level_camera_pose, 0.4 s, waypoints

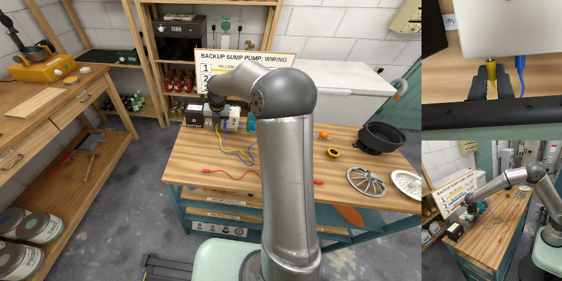R 28 524 573, 2 99 11, 99 0 -13, 13. Base. Camera 581, 0 74 67, 100 0 0
R507631393502599511599500487013 B500500500

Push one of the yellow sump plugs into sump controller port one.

R507631397502599511599500487000
